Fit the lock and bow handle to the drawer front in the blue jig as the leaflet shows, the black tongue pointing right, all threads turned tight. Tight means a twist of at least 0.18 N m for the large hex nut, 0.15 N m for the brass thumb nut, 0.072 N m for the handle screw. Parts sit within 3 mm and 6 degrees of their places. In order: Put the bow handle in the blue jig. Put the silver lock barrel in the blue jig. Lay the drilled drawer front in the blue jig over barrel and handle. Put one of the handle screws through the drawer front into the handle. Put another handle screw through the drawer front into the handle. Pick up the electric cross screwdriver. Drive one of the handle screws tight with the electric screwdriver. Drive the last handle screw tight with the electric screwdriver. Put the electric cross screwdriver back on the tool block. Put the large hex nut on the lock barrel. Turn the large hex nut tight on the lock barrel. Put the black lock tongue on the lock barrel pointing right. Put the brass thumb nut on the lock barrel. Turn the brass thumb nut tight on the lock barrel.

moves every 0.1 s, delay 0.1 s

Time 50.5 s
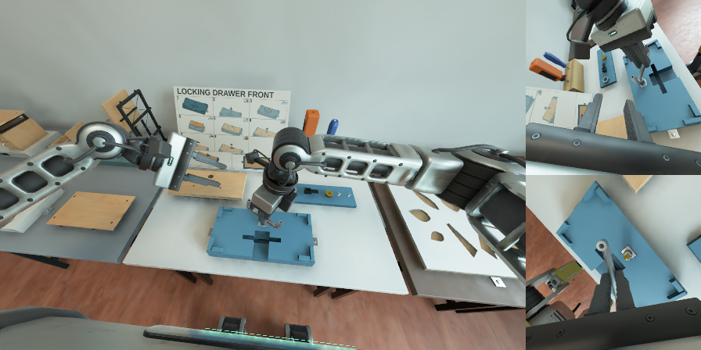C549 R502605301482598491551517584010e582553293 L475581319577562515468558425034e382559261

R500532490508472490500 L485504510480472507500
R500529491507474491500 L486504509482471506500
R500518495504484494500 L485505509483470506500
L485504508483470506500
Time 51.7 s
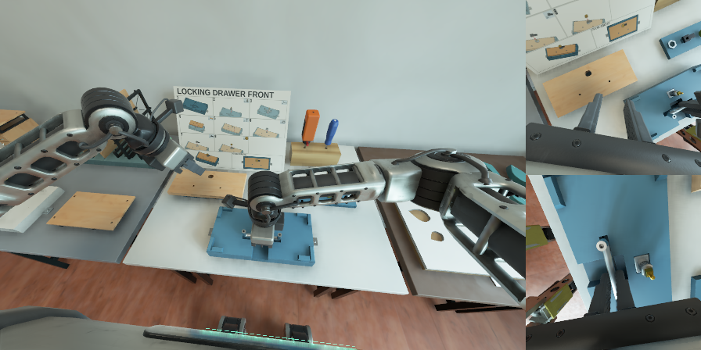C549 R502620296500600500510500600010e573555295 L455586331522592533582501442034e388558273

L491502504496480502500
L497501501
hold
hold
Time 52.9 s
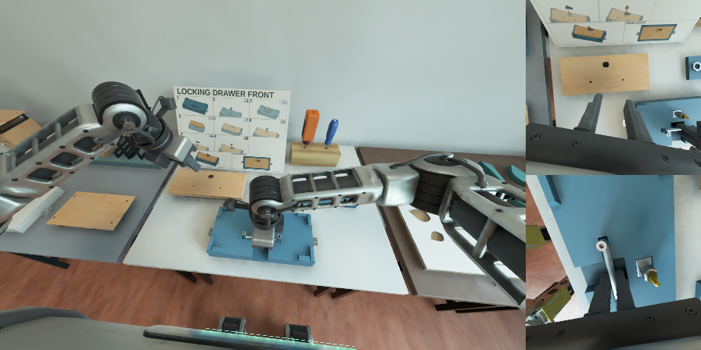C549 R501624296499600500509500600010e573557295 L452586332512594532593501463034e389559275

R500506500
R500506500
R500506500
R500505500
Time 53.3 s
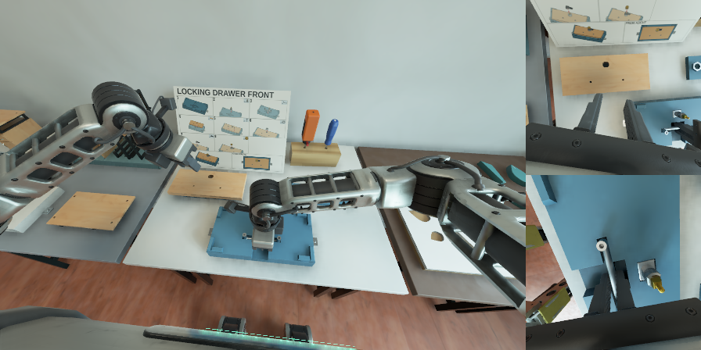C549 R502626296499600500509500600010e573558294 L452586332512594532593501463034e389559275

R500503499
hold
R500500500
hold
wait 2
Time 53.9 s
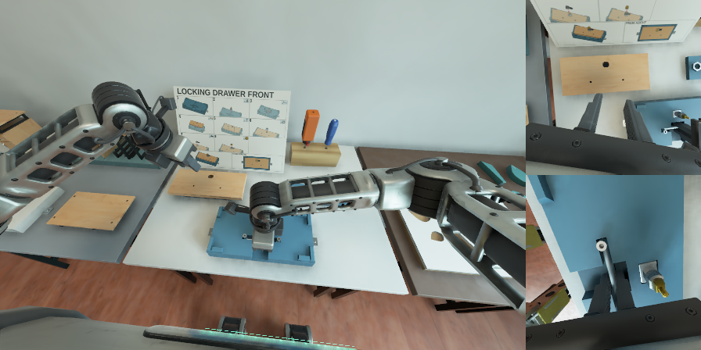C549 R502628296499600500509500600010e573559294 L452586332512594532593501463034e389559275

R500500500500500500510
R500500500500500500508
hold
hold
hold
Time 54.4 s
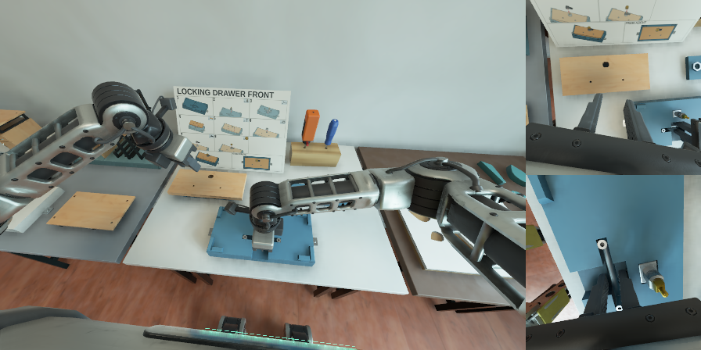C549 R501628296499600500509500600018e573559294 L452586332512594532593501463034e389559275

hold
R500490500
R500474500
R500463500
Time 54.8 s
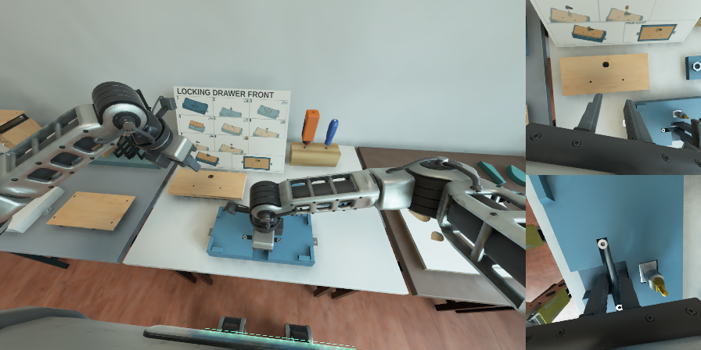C549 R501626296499600500509500600018e573558294 L452586332512594532593501463034e389559275

R500459500
R500468500
R500485500
hold
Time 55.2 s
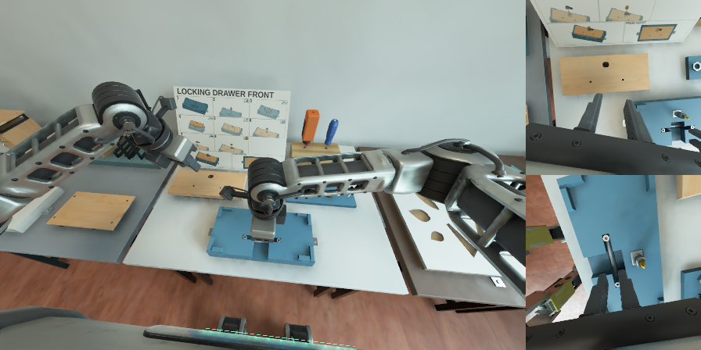C549 R501611296499600500509500600018e574551297 L452586332512594532593501463034e389559275

R500500500
hold
R497496506500507501500 L493507505497498498500
R491489518501518503500 L482520513494495496500
R486485528501527504540 L472530519491493494540
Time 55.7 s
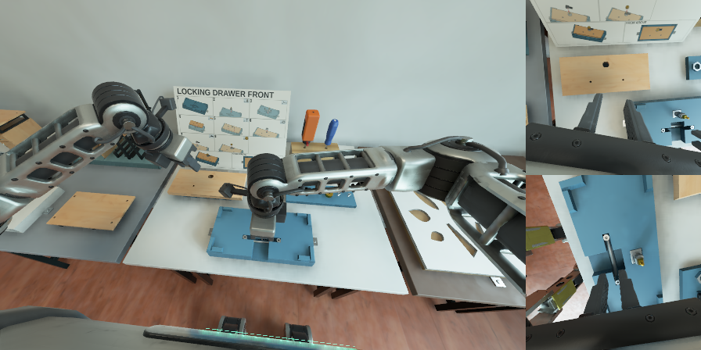C549 R501609298498600500516500599018e573550297 L449588334513595530594498465034e388559274

R484485533501530504540 L469532521490493493540
R484489535500530505540 L469531522490493494531
R483493535500530506529 L470531521490492495500
R483497535499530506500 L470532521490492495500
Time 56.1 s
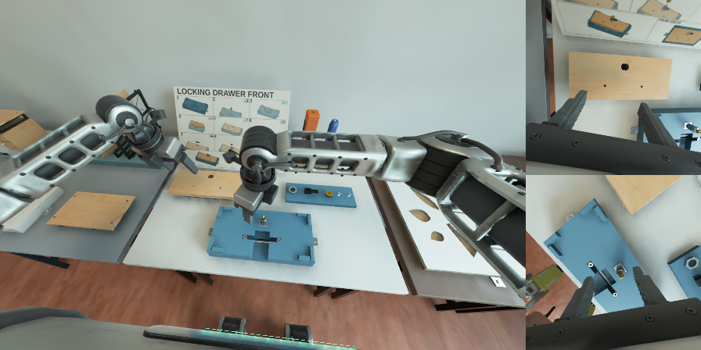C549 R495604310493600503552501586060e570550298 L438600341519596519596486475079e388560272

R482498536499530506500 L470531521490492495500
R482501537499530506500 L476524516492494496500
R483505535499529506500 L489512507
R484510533499529506500 L497503501
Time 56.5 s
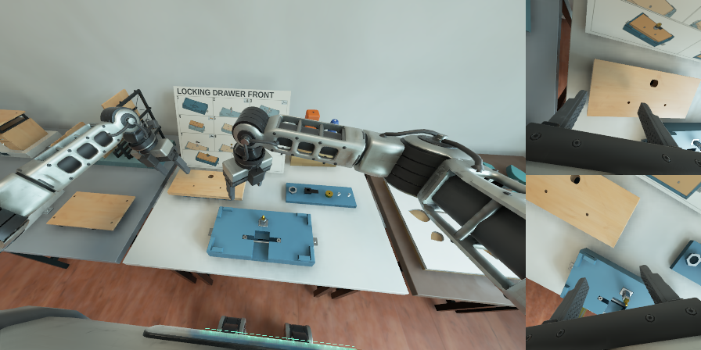C549 R487603325486599506584509554080e563551299 L427613349525596507596476488079e392563276

R485515532498529507500
R486519531497529507500
R486523528497529507500
R490519521498523506500
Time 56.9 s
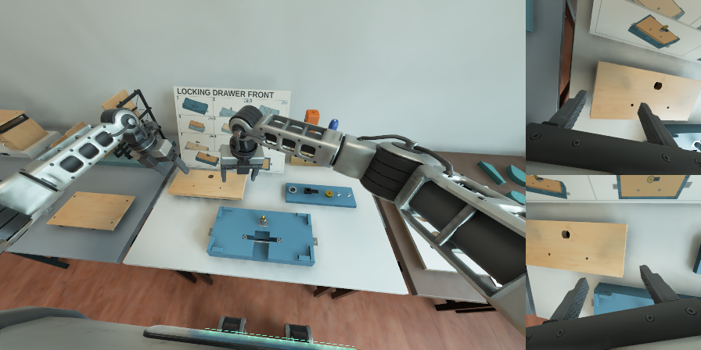C549 R481609339480598509597519514080e554554298 L426614350525597507596476488079e392563276

R495509510
R499502503501503501500
hold
hold
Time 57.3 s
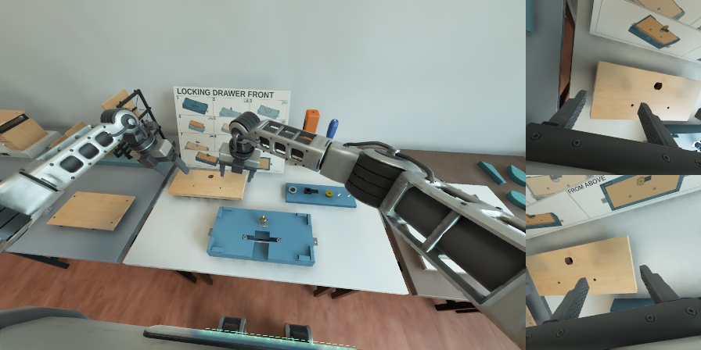C549 R478614345477597512597524493080e549556297 L426614350525597507596476488079e392563276

hold
hold
R497509499500499500500 L503509499
R494518499 L506519498500499501500
R494520500 L506521498
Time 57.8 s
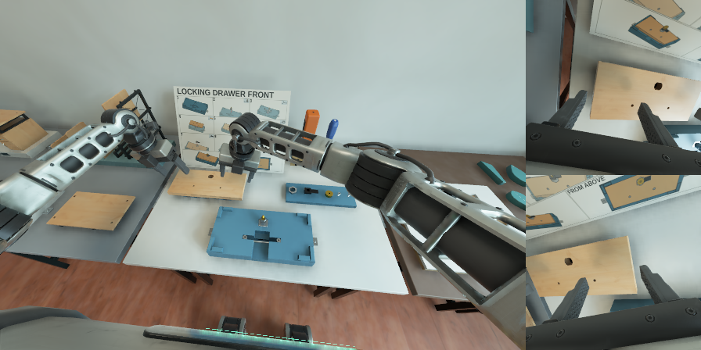C549 R478615345477597512597524493080e549557296 L426615350525597507596476488079e393563276

R497516500 L503515500
R498512500 L502512500
R497510500 L503510500
R495505500 L504506499
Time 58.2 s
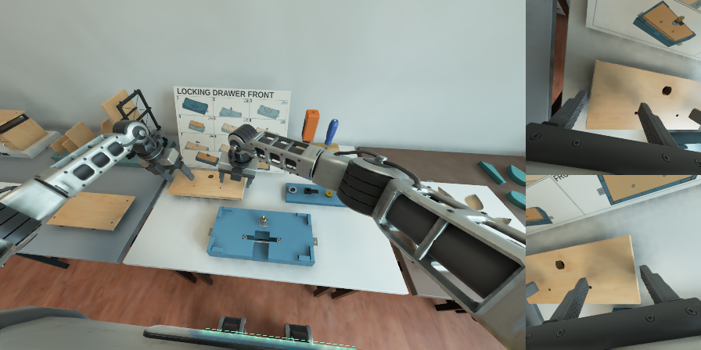C549 R476622345477597512597524493080e545559295 L428622349524597507597477489079e394566276

R494502501 L506501499
R493500501 L507499499
R492499501 L508499500
L509500500
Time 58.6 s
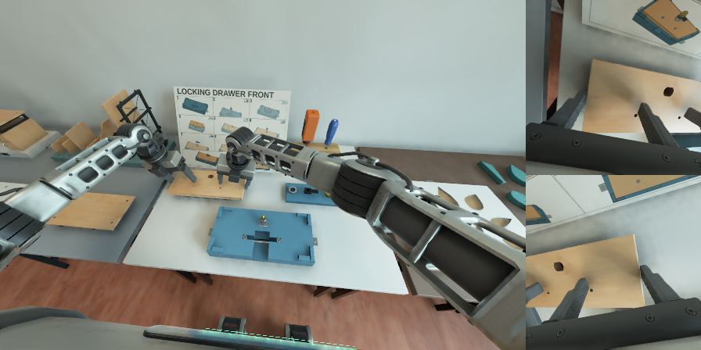C549 R474624345478597512597523493081e542559294 L429624349523597507597478489081e395567276

hold
hold
hold
R492495499 L508496500
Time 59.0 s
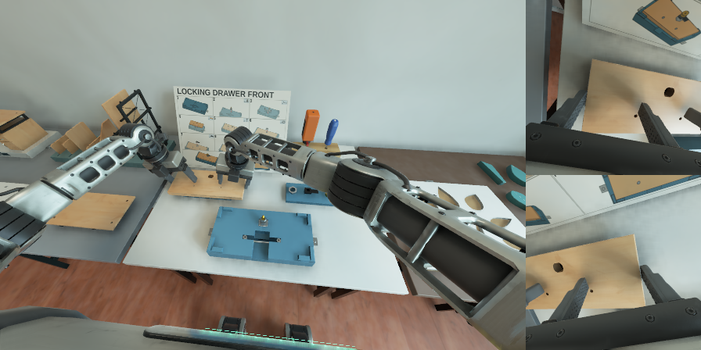C549 R474624345480597512597521493081e541559294 L429624349522597507597479490081e395567276

R492491499 L508491500
R492479499 L508480500
R492468498 L508470499e497495501
R492462498500499503500 L508464499e497494502
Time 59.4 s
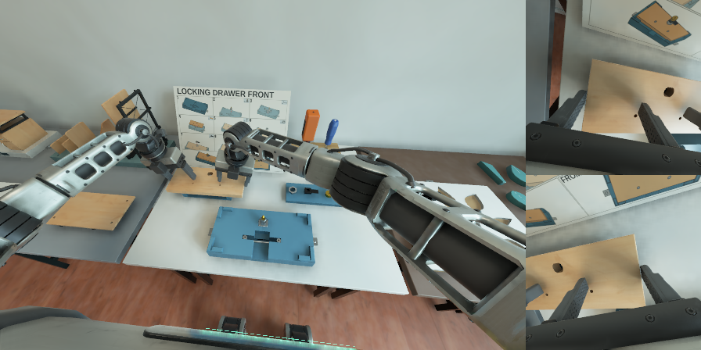C549 R474619345480597512597521493082e542557295 L429619349522597507597479490081e394566276

R494464496 L510465498
R500469491 L516471492
R508477484 L523479485
R516486476 L532488476
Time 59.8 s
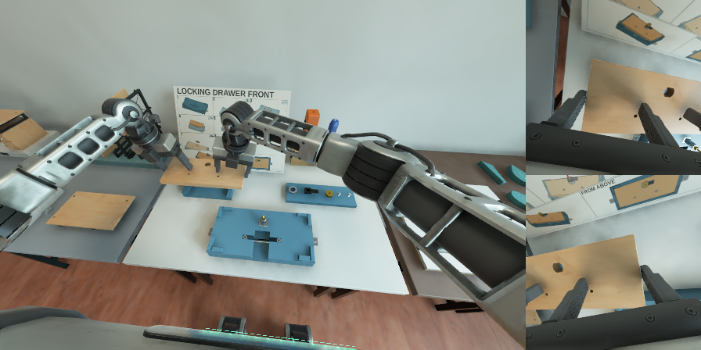C549 R477606343480597512598521493082e547552298 L432606347521597508597479490081e393562277

R523493469 L538495470
R526497466 L542498467
R527498466 L542498466
R527498466 L542499466
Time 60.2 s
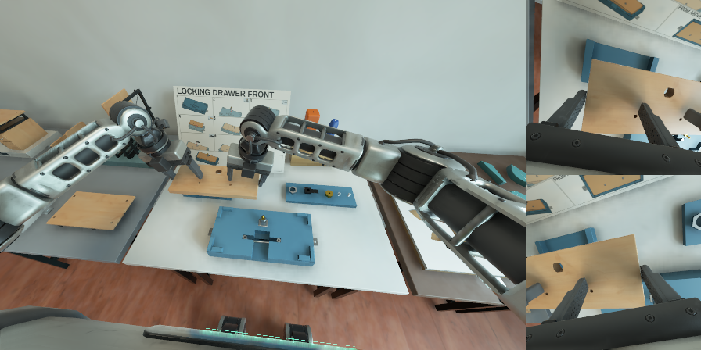C549 R489604331480597512598521493082e564555297 L444604335521597508597480490082e391563274

R527498466 L542499466
R527498466 L542499466
R527498466 L542499466
R527498466 L542499465
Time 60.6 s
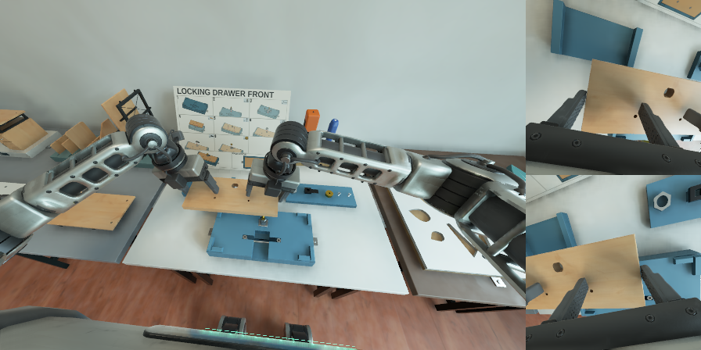C549 R503604317480597512597521493082e582557292 L459604322521597508597480490082e392567273

R527498467 L542499465500501496500
R527498467 L542499465
R526498468 L540499468
R516503477 L531504476
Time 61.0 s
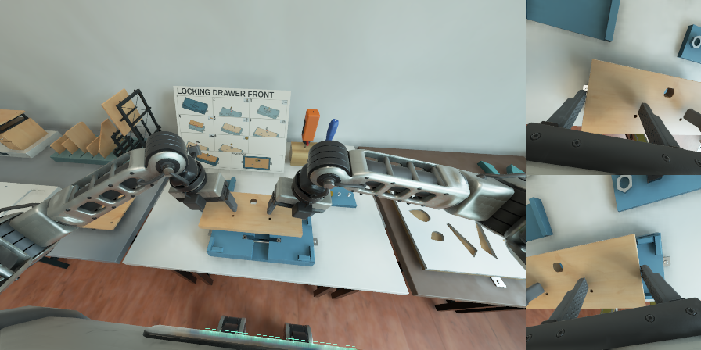C549 R518604304480597512598521493082e597558283 L473604308521597508597480490082e398572274

R505508488 L520508486
R497507495 L512507494
hold
hold
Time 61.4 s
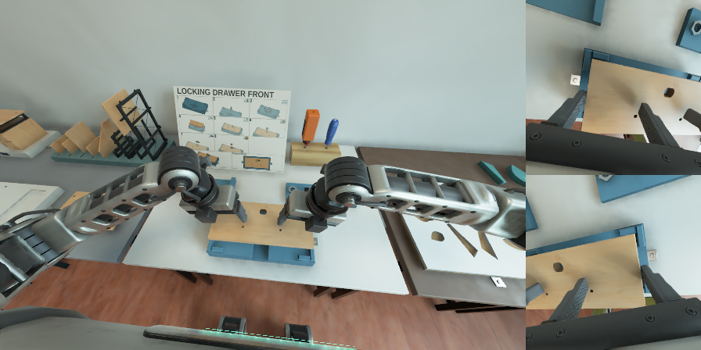C549 R523607299480597511598521493082e604558277 L478607303521597508597480490082e402576274

hold
R493501499 L507501498
R493504499501499503500 L507505498
R493507499 L507507498
R492507499 L507507498501501496500
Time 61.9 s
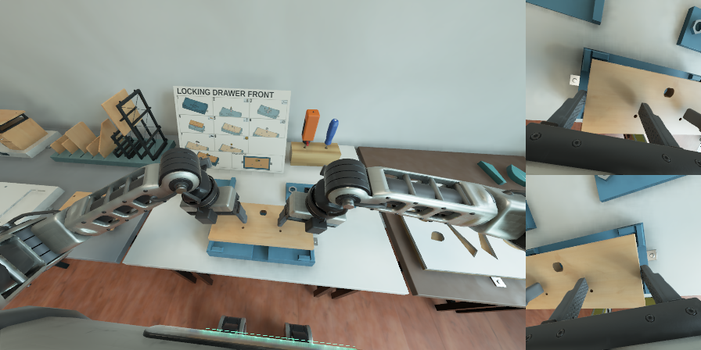C549 R523609299480597512598520493082e604559277 L478609303521597508597480490082e402577273

R492506499 L507507498
R493505500 L507506498
R493504500 L507505498
R493503499501500503500 L507504498
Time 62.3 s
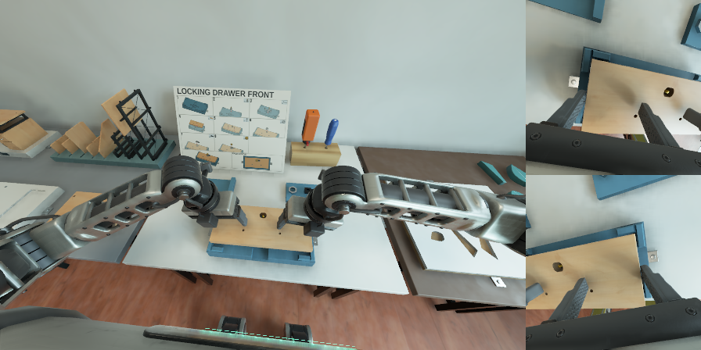C549 R523612299480597512598520493082e604561276 L478612303522597509597479489082e401577272

R492503499 L507503498
R493502500 L507502499
R493502500501499504500 L508502499
R493502500 L508502499
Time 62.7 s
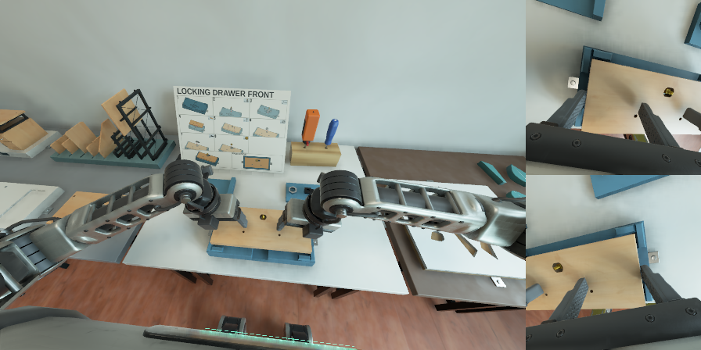C549 R523614299481597512598520493082e603562276 L478614303522597509597479489082e401578271

L507501498
hold
hold
hold
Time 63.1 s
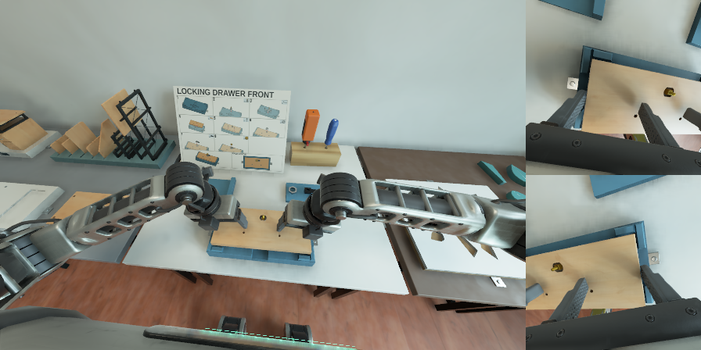C549 R523615299480597512598520493082e603562275 L478615303522597509597479489082e401578271

R493500500 L507501499
R493503500 L507504499
R493504500 L507505499
R493504499 L507504498
R493503499 L507503498
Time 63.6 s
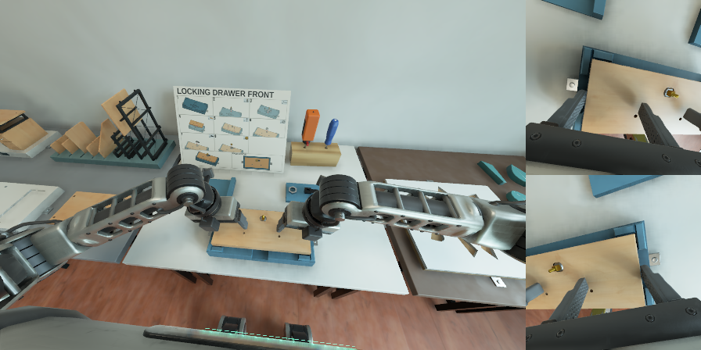C549 R523617299480597512598521493082e603563275 L478617303522597509597479489081e401578270

R493503500 L507503498
R493502500 L507503499
R492502500 L507503499
hold
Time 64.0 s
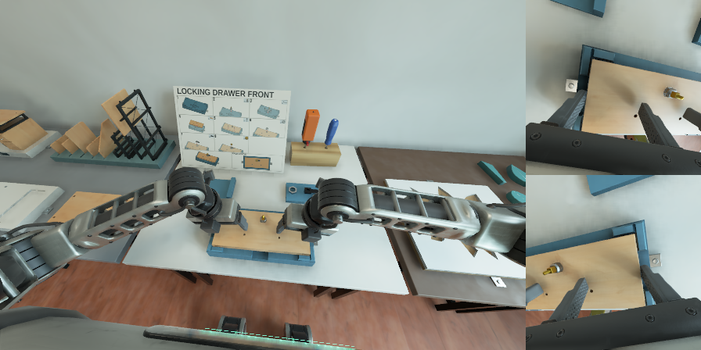C549 R523619299480597512598521493082e603564274 L478619303522597509597479489081e401579269

hold
R499499499 L501500499
R505499498 L495500499
R506500498 L495500500
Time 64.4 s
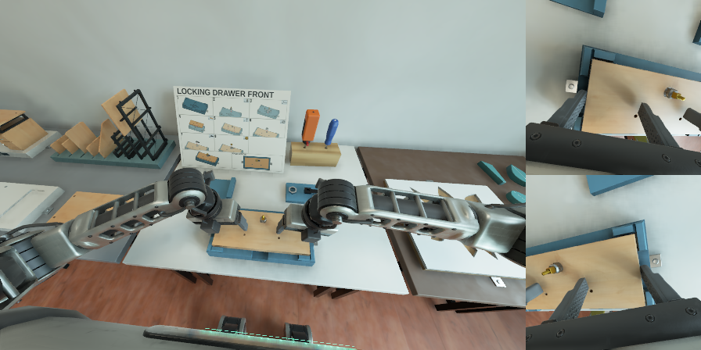C549 R523619299480597513598521493080e604564274 L477619303523597509597478489080e400578269

R503500499 L497500500
hold
hold
R503481502e503488504 L498480502
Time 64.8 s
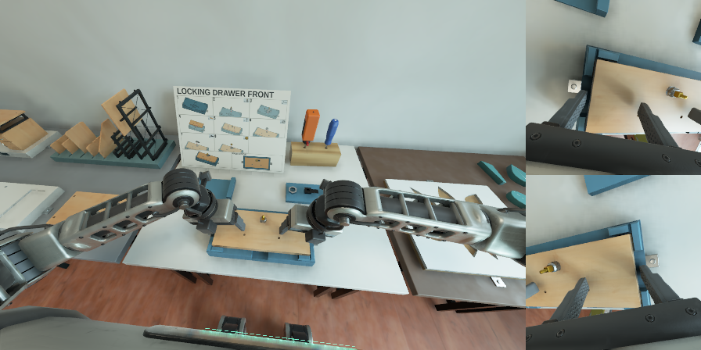C549 R524619298478597513597523494080e606563272 L476619303525597508596476489079e398577268

R508466506499503499500e506480507 L495462505501501500500
R519474517496512498500 L488460515505503502500
R530494527493522498460 L480468524508506504500
R538506534492527497460 L475472531509508505500
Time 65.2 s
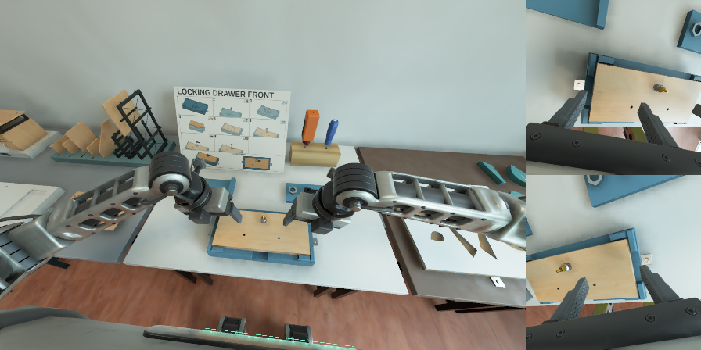C549 R528610302480597512597522486080e608558273 L474608306524596511596478486079e397573271

R540510535492528497462 L472473534509508506500
R540511535493528496500 L471474535510507506500
R541511535494529496500 L471474535510508506500
R541510536494529495500 L471475535510508507500
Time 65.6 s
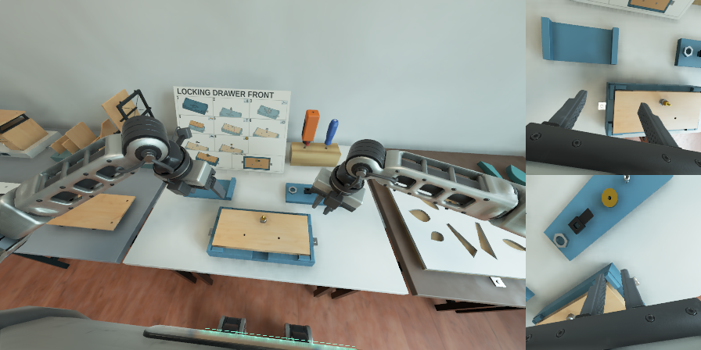C549 R547614318489599506581512442024e610556272 L461594321517596524595490471079e390562274

R541510536495528495500 L473476532509507506500
R540510536496528495500 L483485520505504504500
R538509533496526495500 L494494508
R524506521498516496500
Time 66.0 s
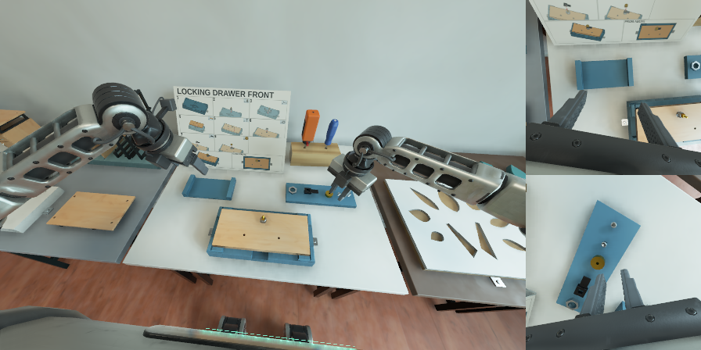C549 R562618332497600502554504416024e608556274 L452586332513594532593500463079e389558275

R508502507500506498500
R500500500
hold
hold
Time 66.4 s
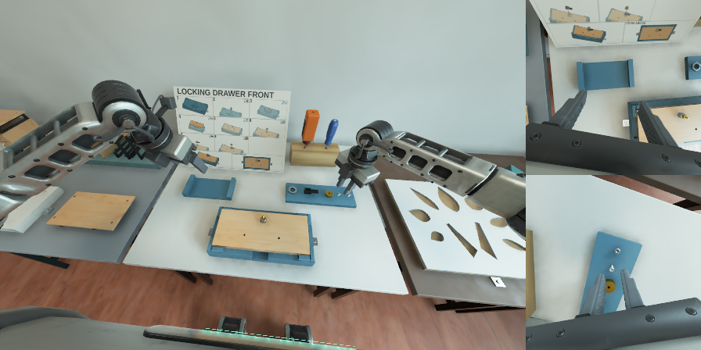C549 R568620337500600500541500409024e606556276 L452586332513594532593500463079e389558276

hold
R500507501500500500494
R500513502
R500516502
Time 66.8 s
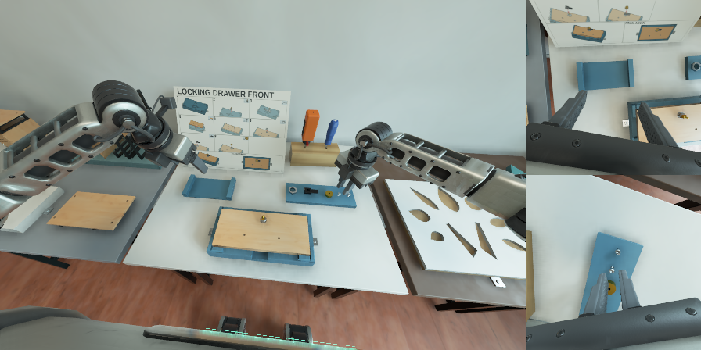C549 R568622337500600500541500409018e606556276 L452586332513594532593500463079e389558276

R500515501
R500511500
R499507501
hold
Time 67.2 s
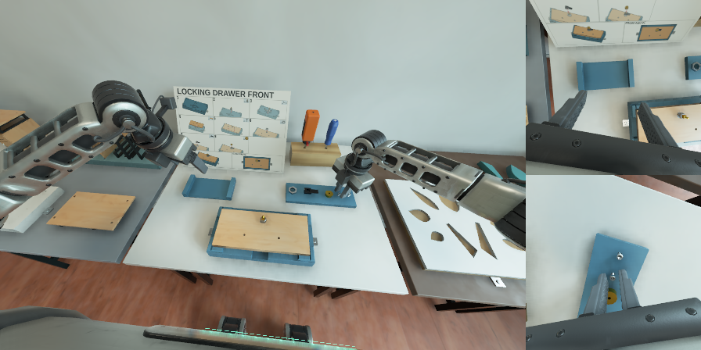C549 R568627338500600500541500409018e604559276 L452586332513594532593500463079e389558275

hold
hold
R501499500500500500482
hold
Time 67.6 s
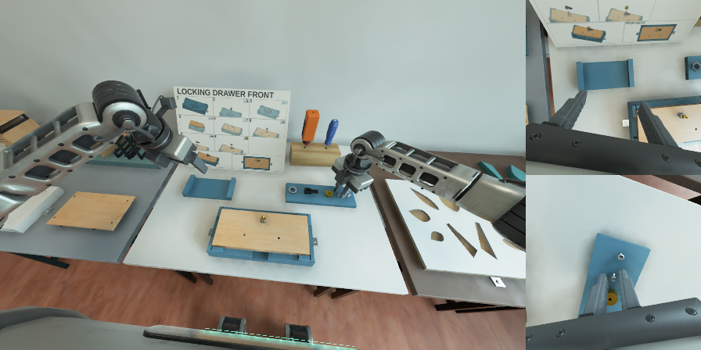C549 R568627338500600500541500409008e604559277 L452586332513594532593500463079e389558275

R500500500
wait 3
R500485499
R498470497
R492469486
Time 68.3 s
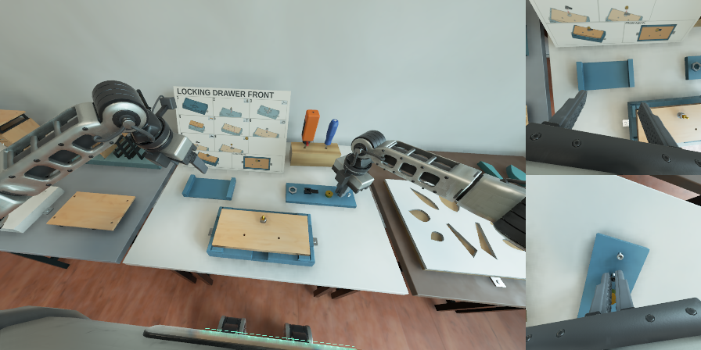C549 R568625337500600500541500409008e605558276 L452586332513594532593500463079e389558275

R484478473
R478484463e512494490
R475488459
R471490460
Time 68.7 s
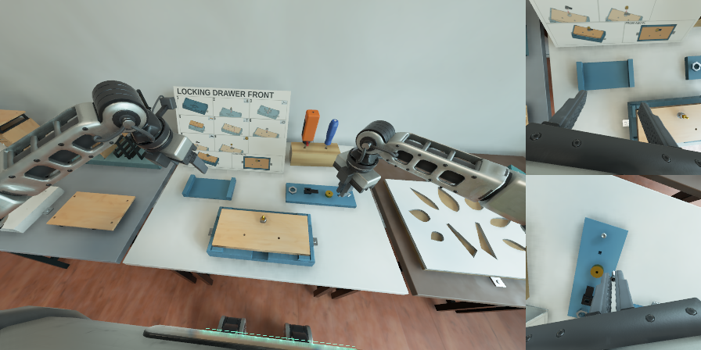C549 R562615328500600501541501409008e609555273 L452586332513594532593500463079e389558275

R467492464
R463494470
R460496476499500500500
R456497482
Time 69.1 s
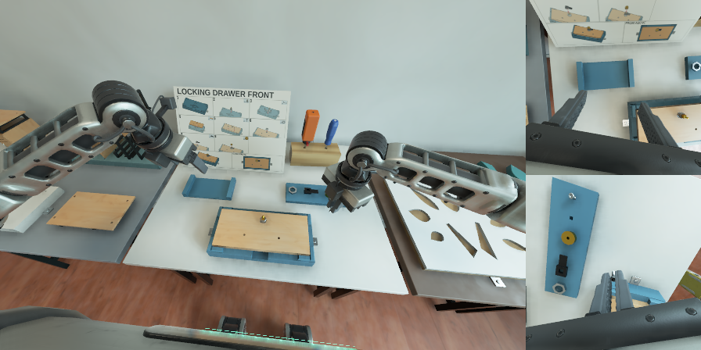C549 R546611311500600501541500409008e607557275 L452586332513594532593500463079e389558275

R452499486
R449500488
R449500490
R449500490
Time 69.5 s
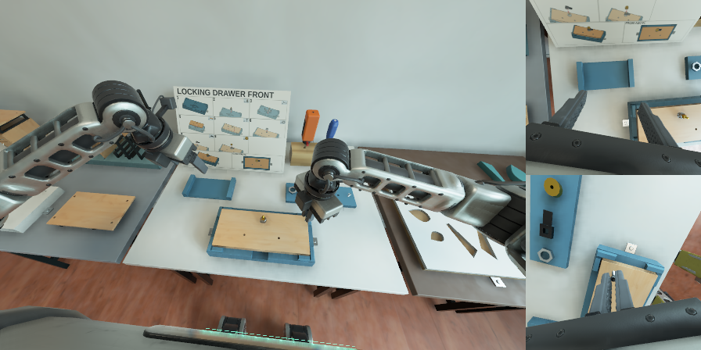C549 R528610306500600500541500409008e596561282 L452586332513594532593500463079e389558275

R449500491
R450500491
R451500491
R450500490
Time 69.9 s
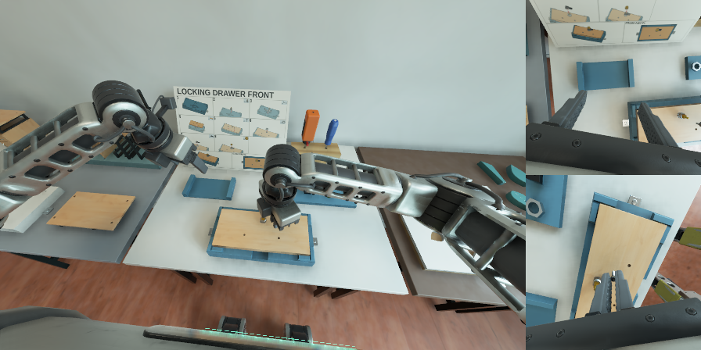C549 R504610301501600500541500409008e572566291 L452586332513594532593500463079e389558275

R451500489
R468500492
hold
L500500500
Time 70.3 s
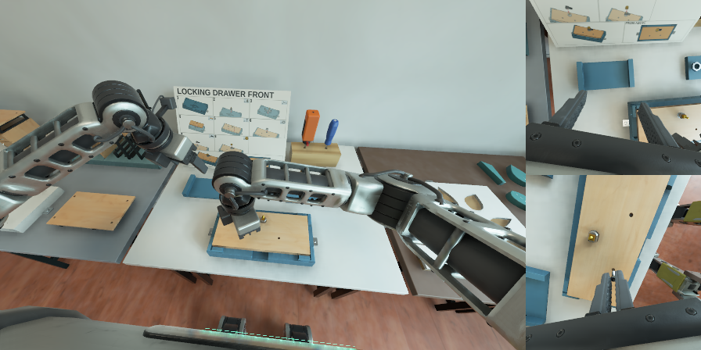C549 R488610297501600500541500409008e559566292 L452586332513594532593500463079e389558275

R501500501
hold
R500503500
R500507500
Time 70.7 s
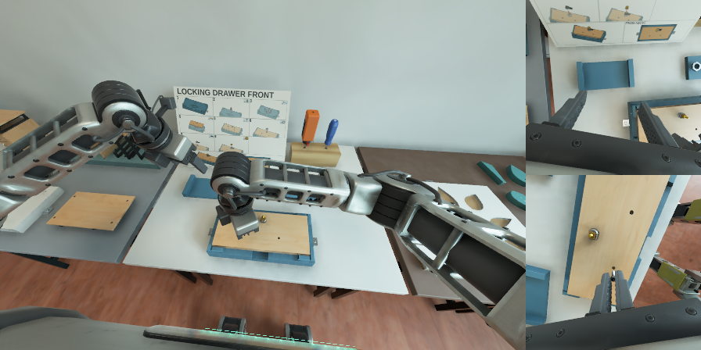C549 R488610297500600500541500409008e559566292 L451586332513594532593500463079e389558275

R501509500
R501507500
R500505500
R500504500
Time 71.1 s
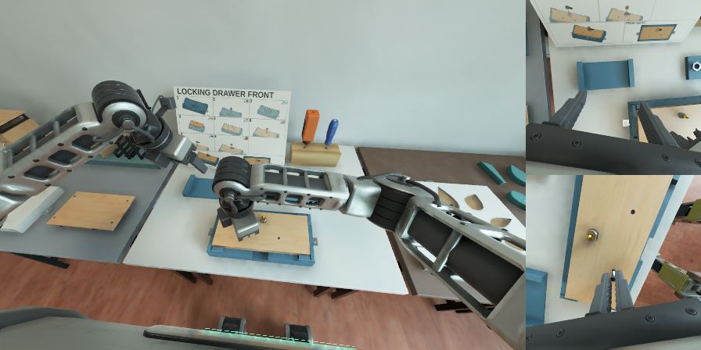C549 R488613297500600500541500409008e559567291 L451586332513594532593500463079e389558275

R500504500
R500503500
R500502500
hold
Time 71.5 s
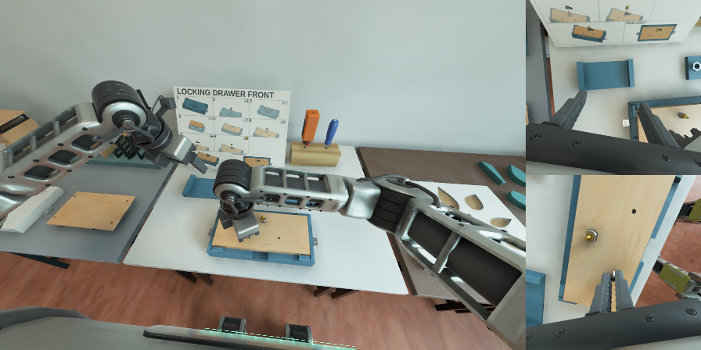C549 R488615297500600500541500409008e559568291 L451586332513594532593500463079e389558275

hold
hold
R500503500
R500505500
R500507500
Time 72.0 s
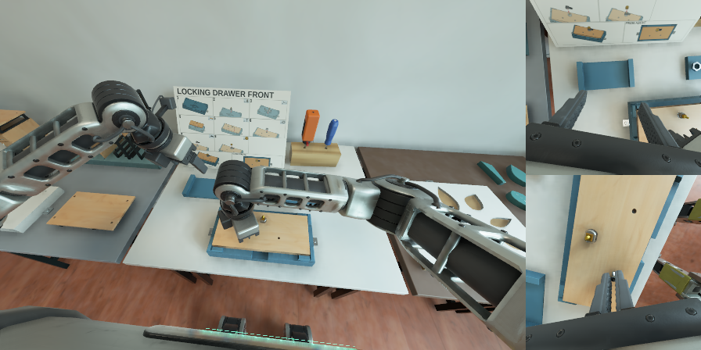C549 R488615297500600500541500409008e559568291 L451586332513594532593500463079e389558275

R500506500
R500504500
R500502500500500500512
hold
